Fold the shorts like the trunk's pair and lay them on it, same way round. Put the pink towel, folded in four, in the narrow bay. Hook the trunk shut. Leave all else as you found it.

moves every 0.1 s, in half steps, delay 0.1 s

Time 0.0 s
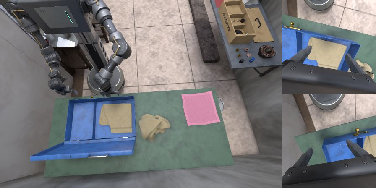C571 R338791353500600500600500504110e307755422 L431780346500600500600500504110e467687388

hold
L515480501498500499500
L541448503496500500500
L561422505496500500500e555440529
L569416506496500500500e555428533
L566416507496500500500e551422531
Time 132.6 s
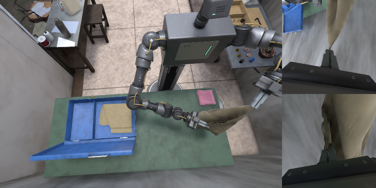C571 R607744276591508460540500592003e483724316 L622659287455554429584500446002e711637345

hold
hold
hold
hold
hold
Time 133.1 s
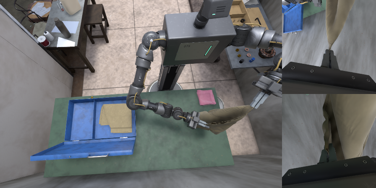C571 R607744276591508460540500592003e483724316 L622659287455554429584500446002e711637345

hold
hold
hold
R496498500499500502500 L500500500498502499500
R476492499495496509500 L500506496495512493500
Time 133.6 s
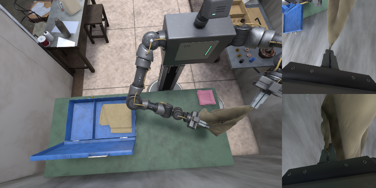C571 R607744276591508460540500592003e483724316 L622659287455554429584499446002e711637345

R454486497491492518500 L498512490490522488500
R441482492487490525500 L498516487488528485500
R438480493488488528500 L498516487487530482500
R438480493489488526500 L498516487487530482500
R437480495487488525500e448424491 L499516488487530482500
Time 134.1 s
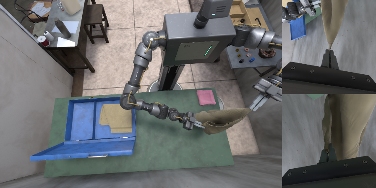C571 R596741275592519465534513593003e473713314 L621662285448554433573487433002e713643344

R437480495487490525500 L499518488487532482500
R438480493487490525500 L499516488487532482500
R438482493489490526500 L499516488487530482500
R438482493489488526500 L499516488486530484500
R437480492486488527500 L499518488487530482500
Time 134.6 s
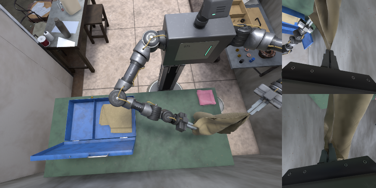C571 R581737273589535470521528594003e461696313 L621667281440556443549469419002e715650344

R437480492486490527500 L501518489487530482500
R437480492487490525500e469436511 L500518491487532482500
R437480492489490526500 L500518491489532483500
R437480492489488526500 L499518488489530483500
R438478493488490528500 L499520488487528482500
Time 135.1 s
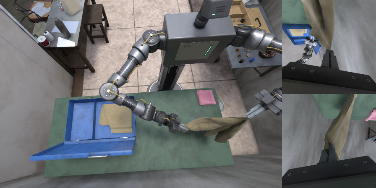C571 R565732271582551473505541591003e453680316 L621672279435560453520454413002e715653342

R446468492491500527500 L498524490489516486500
R455456492492510528500 L496528491494504490500e493498492
R460450490491516529500 L495530493497498492500
R463448492491518529500 L496530495497496494500
R463448492491518529500 L494532495497496494500
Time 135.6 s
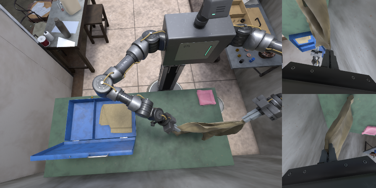C571 R551723268567566467496548588003e449665318 L620678275436564457504447415002e713653339

R462448491493518530500e521420499 L493532492498496495500
R460446490493516530500e527416500 L493532492498496495500
R459448492494516529500e528420503 L495532493497496494500
R459446492492518528500 L495532493497496494500
R459446492491518529500 L495532493497496494500
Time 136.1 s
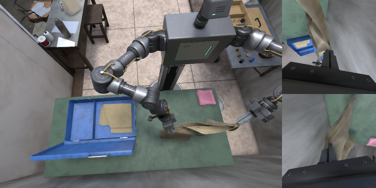C571 R542710266543578454496552585003e454647319 L619687273441566453505445416002e711656336

R459446492491518529500 L493532492497496492500
R463450494492516528500 L495530493497496494500
R475466496495510518500 L497518496
hold
L500500500501500498500
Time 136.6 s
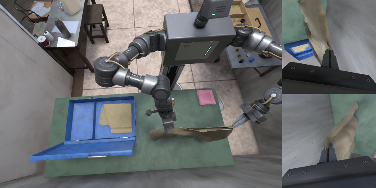C571 R533698265519581445496557582003e462631320 L617694272446567450505443418002e709658333

R497500501
hold
hold
hold
hold
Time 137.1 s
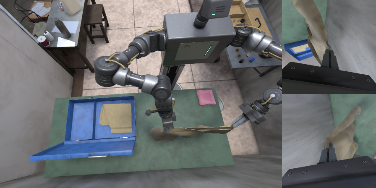C571 R532698264518581445496557582003e463631320 L617694271446568451504444418002e708658333

hold
hold
hold
hold
hold
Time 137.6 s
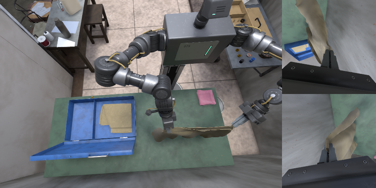C571 R532698264518581445495557582003e463631320 L617694271446568451504444418002e708658333

hold
hold
hold
hold
hold
